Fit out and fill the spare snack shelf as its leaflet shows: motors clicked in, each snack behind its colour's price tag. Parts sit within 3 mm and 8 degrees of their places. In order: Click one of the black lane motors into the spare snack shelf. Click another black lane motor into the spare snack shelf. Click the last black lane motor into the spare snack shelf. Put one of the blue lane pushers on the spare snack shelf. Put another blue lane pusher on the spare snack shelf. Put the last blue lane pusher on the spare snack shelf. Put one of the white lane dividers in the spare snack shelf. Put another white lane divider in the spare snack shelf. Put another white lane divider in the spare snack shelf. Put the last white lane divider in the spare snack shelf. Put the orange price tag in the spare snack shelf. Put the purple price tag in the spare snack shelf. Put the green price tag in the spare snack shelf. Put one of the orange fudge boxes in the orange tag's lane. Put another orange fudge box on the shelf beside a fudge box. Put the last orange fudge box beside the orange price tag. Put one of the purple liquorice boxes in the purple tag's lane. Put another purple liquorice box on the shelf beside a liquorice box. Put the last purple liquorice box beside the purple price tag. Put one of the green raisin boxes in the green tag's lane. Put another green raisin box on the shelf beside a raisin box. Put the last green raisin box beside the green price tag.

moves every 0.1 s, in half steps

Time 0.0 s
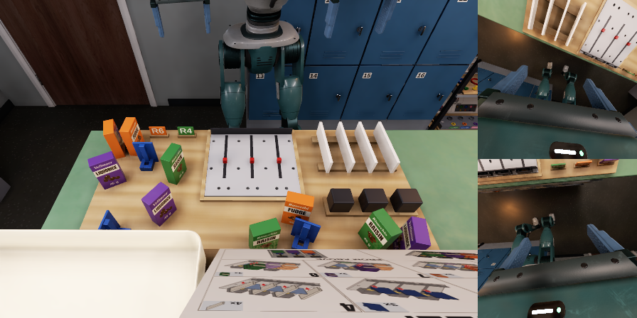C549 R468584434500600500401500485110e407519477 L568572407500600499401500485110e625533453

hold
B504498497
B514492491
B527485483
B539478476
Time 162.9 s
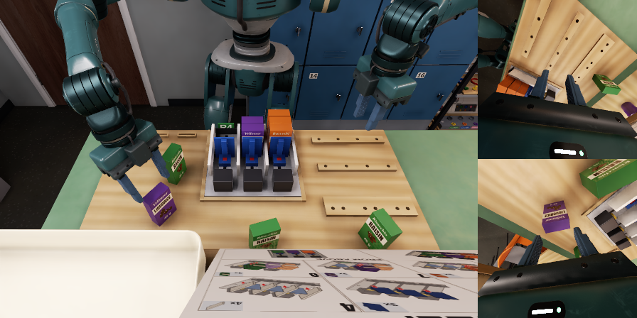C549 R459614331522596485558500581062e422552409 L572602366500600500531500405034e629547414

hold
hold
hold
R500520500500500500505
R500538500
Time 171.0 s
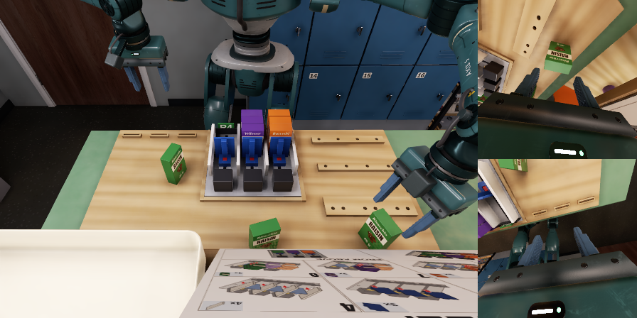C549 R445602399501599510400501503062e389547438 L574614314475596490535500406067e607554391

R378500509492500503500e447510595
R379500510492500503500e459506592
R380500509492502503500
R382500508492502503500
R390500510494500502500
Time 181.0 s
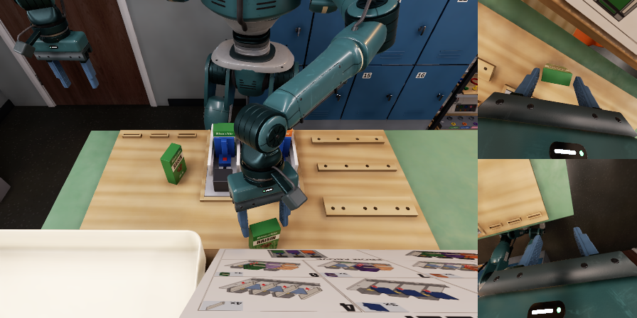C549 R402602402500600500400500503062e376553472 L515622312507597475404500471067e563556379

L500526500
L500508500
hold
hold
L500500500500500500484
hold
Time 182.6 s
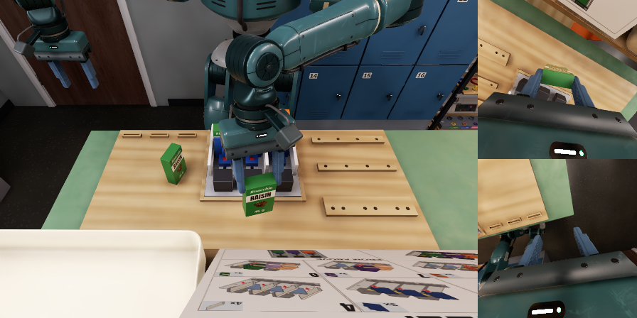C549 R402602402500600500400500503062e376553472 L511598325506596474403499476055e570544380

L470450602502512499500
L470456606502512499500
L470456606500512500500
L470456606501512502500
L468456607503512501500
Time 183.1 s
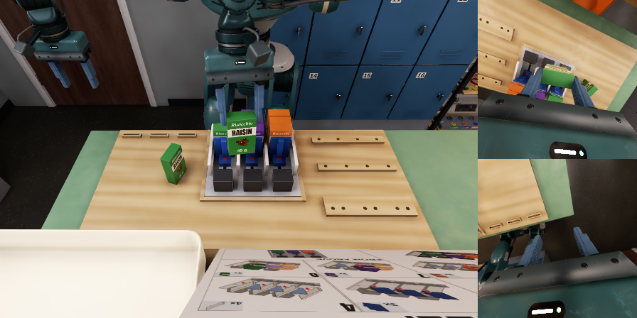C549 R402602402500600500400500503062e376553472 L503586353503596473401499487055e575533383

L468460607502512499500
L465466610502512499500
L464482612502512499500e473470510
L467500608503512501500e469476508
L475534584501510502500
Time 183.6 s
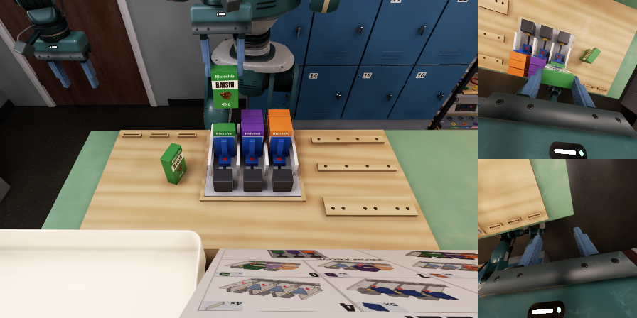C549 R402602402500600500400500503062e376553472 L495581382500596473400500499055e570525386

L484568557500508500500
L492596529
L497606511
L499588503
L499562503
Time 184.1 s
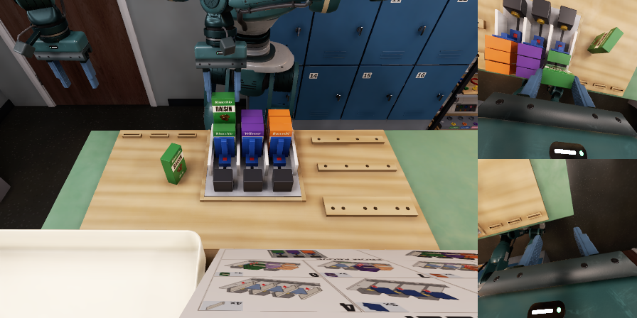C549 R402602402500600500400500503062e376553472 L493605387500596473400500501055e564534382

L500534500
hold
L500502500
hold
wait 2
L499514498
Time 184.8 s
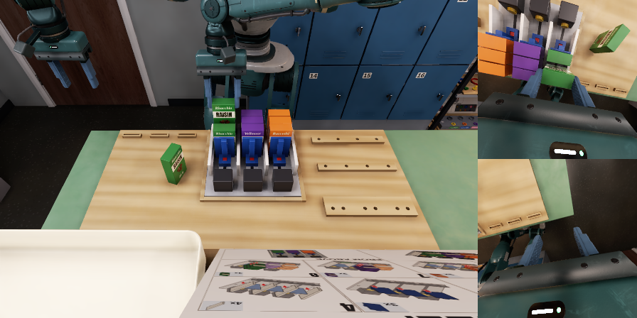C549 R402602402500600500400500503062e376553472 L493608387500596473400500501055e563537382

L498532494
L499544491
L500546493
L500538496
L499528498501500502500
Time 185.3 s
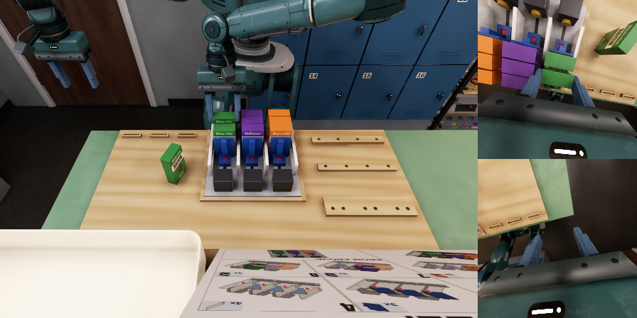C549 R402602402500600500400500503062e376553472 L493618386500596473400500501055e561543380

L502518499e496506500
L502512499
L500506500
hold
L500502500
hold
L500502500500500500510
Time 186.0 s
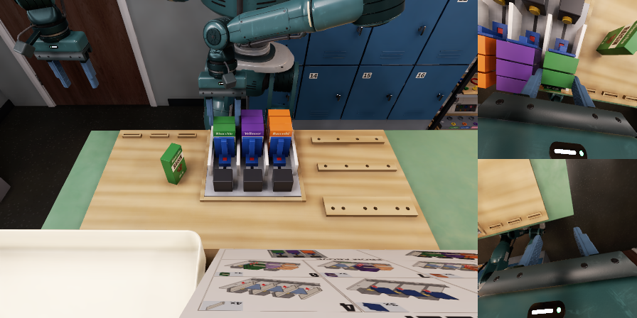C549 R402602402500600500400500503062e376553472 L493621386499596473400499501055e561544380

L500502500500500500507
hold
hold
L500498500
hold
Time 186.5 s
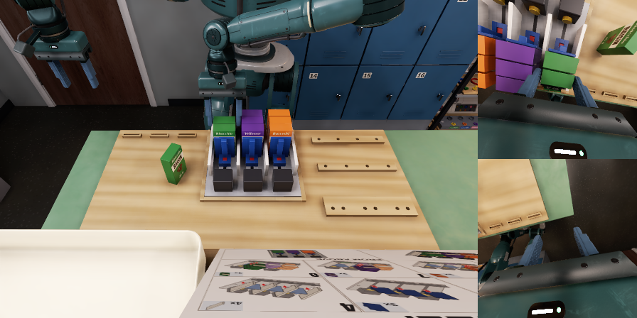C549 R402602402500600500400500503062e376553472 L493621386499596473400499501062e561544380

L500494500
L500478500
L499456498500498500500
L493434493502492499500
L484424486504482500500
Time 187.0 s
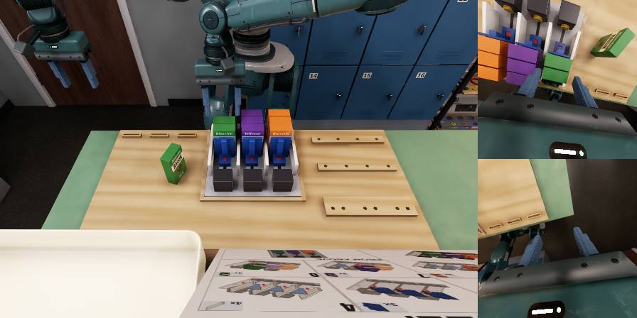C549 R402602402500600500400500503062e376553472 L492610385501597474400500496062e562539381

L465450470510460501500
L447484458513438501500
L437500450515428505500
L435502449514426508500
L435506449513428509500
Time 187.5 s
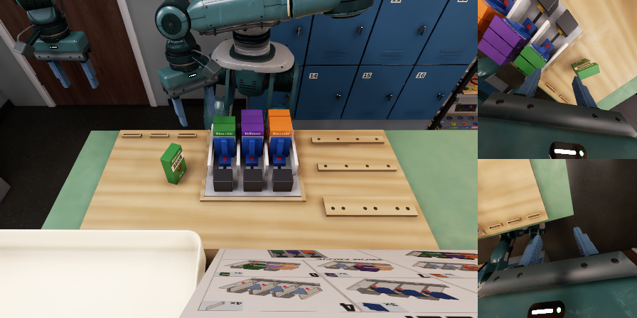C549 R402602402500600500400500503062e376553472 L477606373507599490419500441062e549541382

L435512449511428510500
L435518449507430512500
L440524453506434513500
L457534466502452511500
L474538478500472507500
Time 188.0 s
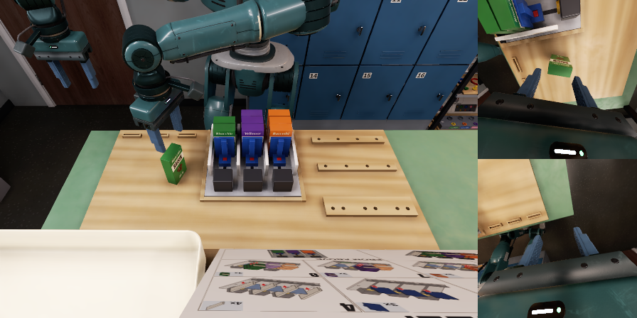C549 R402602402500600500400500503062e376553472 L463612362501600500463500407062e534550386

L489526490
L495512496498498501500
hold
hold
hold
L500518500501500502505
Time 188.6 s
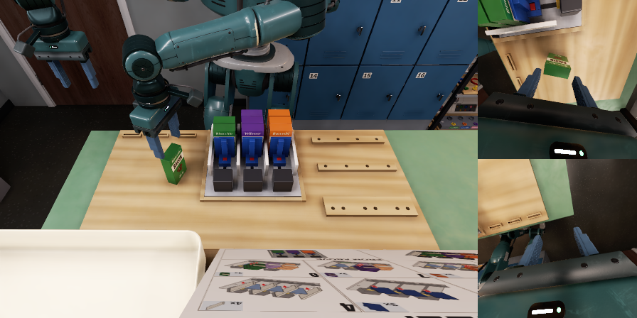C549 R402602402500600500400500503062e376553472 L462615361500600499465499406062e532552386

L500538500
L500546500
L500542500
L500526500
hold
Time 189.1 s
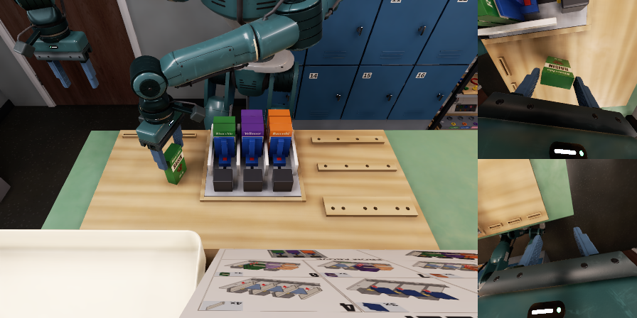C549 R402602402500600500400500503062e376553472 L462624361499600500465500406067e532558386

hold
hold
L500500500500500500484
hold
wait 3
L500500500500500500494
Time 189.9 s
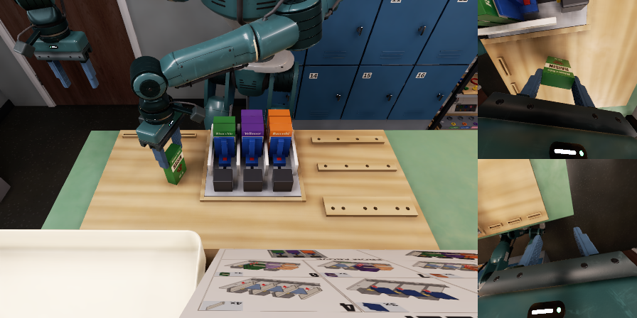C549 R402602402500600500400500503062e376553472 L462624361499600500465499406055e532558386

L500486500
L500462500
L501430502500502500500
L507402507500508500500
L518388517500520500500e528430496
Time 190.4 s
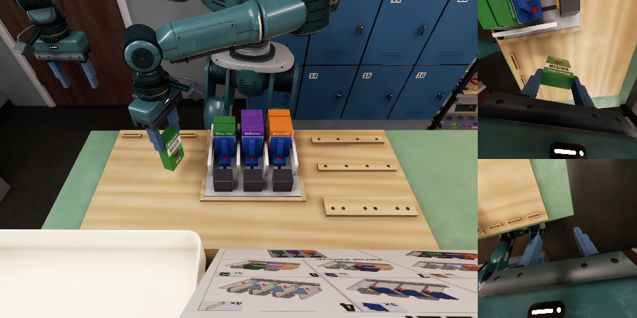C549 R402602402500600500400500503062e376553472 L463607362499600499461499408055e534550386

L532390532500534500500
L542396544500546500500
L549404552502554499500
L555424557501560497500
L562448565501568497500
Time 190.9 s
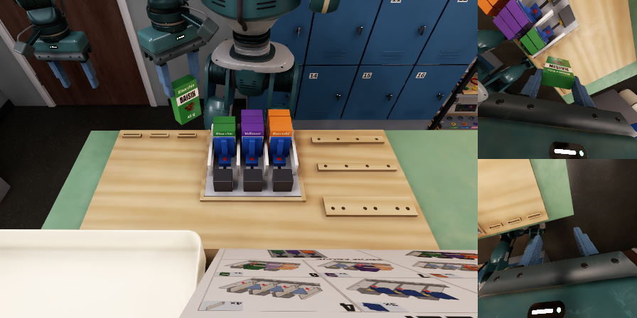C549 R402602402500600500400500503062e376553472 L475583375499600499423498437055e548534384

L567470573502576499500
L572490577502582499500
L569514572502576499500
L556542559502562499500
L536574539502540499500
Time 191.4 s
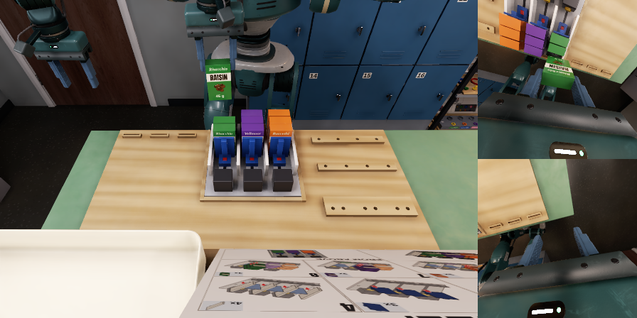C549 R402602402500600500400500503062e376553472 L492586393499600499400499496055e566535382

L516604518502520499500e511546488
L504608507
L499586503
L499554503
L501524502
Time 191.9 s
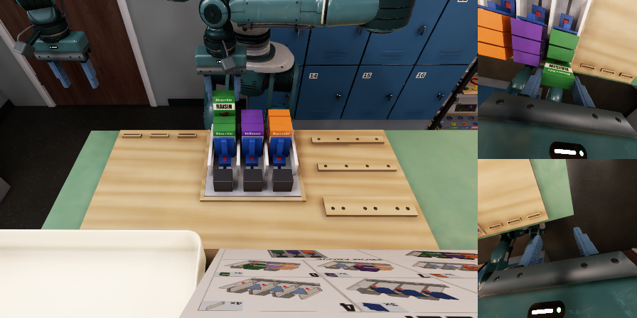C549 R402602402500600500400500503062e376553472 L493608394500600500400500501055e567546380

L500506500
hold
L500500500
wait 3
L501510497
L501522494
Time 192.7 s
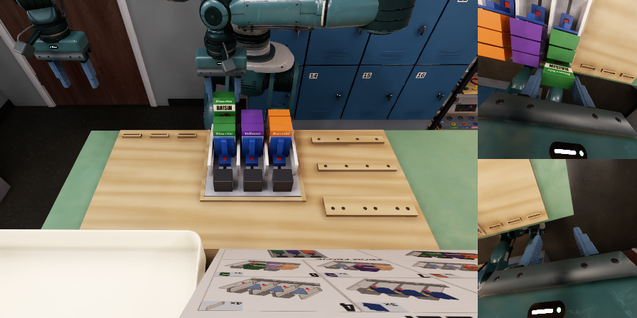C549 R402602402500600500400500503062e376553472 L493609394500600499400500501055e567547380

L500530493
L501534494
L501534497
L499532498
L500528500
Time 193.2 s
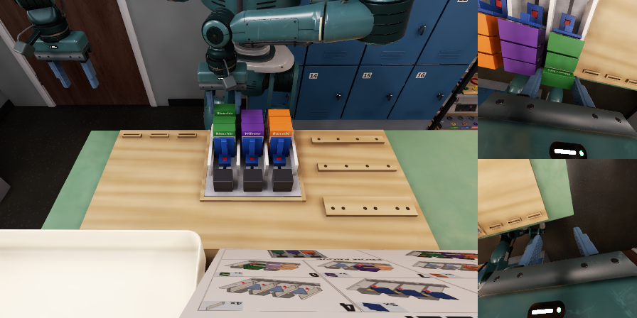C549 R402602402500600500400500503062e376553472 L493618393500600499400500501055e566552379

L501522502
L500516500
L498510501
hold
L500500500
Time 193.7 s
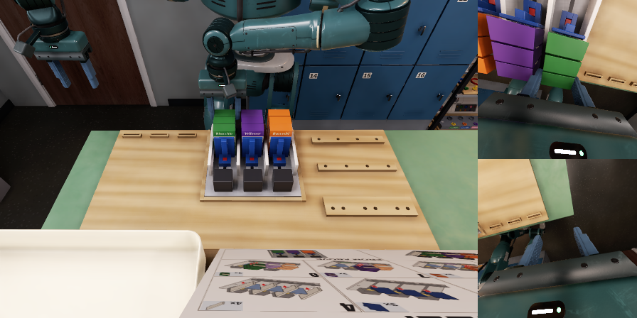C549 R402602402500600500400500503062e376553472 L493622393500600499400500501055e566554379

hold
hold
L500500500500500500510
L500498500500500500507
hold
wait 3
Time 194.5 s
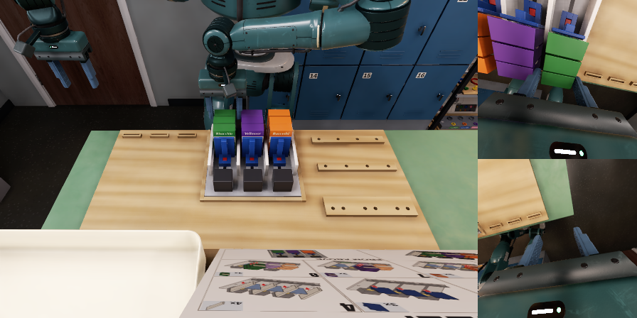C549 R402602402500600500400500503062e376553472 L493621393500600499400500501062e566554379

L500486500
L502462499
L517438494
L544422484
L575430472500502500500
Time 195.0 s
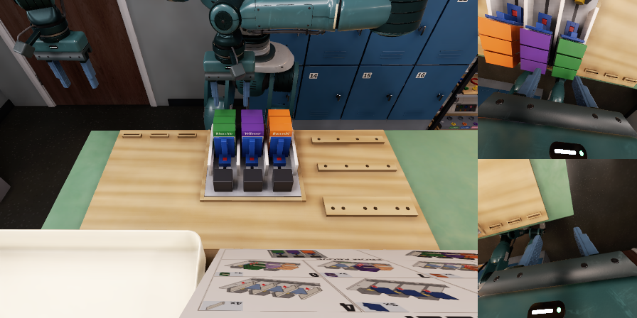C549 R402602402500600500400500503062e376553472 L500607390499600499400499501062e572548380

L601462465e608482522
L616488460e617492532
L623496458e619502543
L623496458
L620496458501502497500
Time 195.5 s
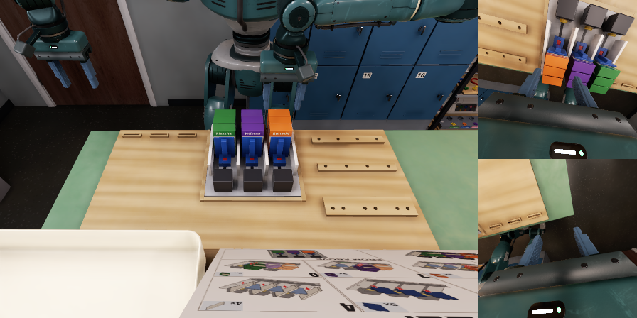C549 R402602402500600500400500503062e376553472 L531603380499600499400499502062e603547390

L622496457
L620496458
L620496458500502500500
L618496459
L602498464e547508556
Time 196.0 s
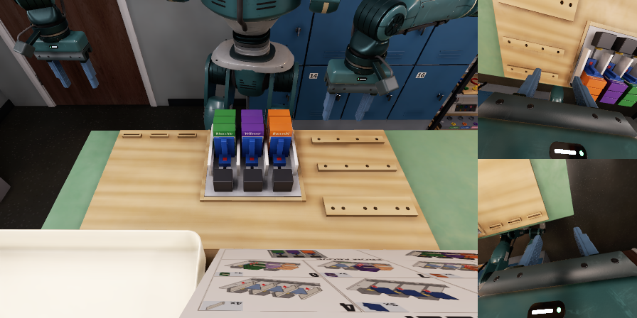C549 R402602402500600500400500503062e376553472 L563602368499600500400499503062e625551408

L576498474501500497500e528500537
L546498483
hold
L503500498
hold
